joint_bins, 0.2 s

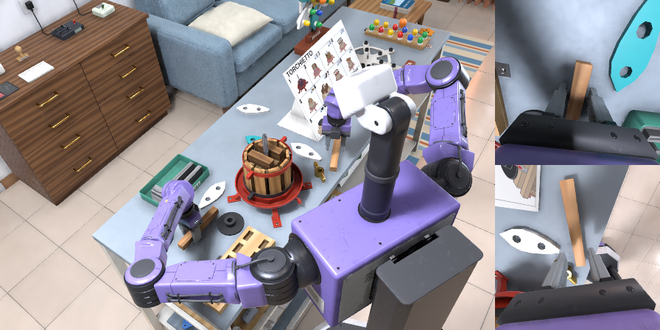R joints 124 42 36 100 94 70 61, 516 -266 75, 0 0 -100, -66 -75 0, 40. L joints 81 63 83 99 -70 -91 -2, 501 318 17, 0 0 -100, 91 41 0, 40. Torso joints 721. Base. Camera -359 457 1206, 63 -27 -73, -49 -87 -10

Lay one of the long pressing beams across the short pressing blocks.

128 129 128 128 128 127 128 108 128 128 128 128 128 128 128 108 128 128 128 128
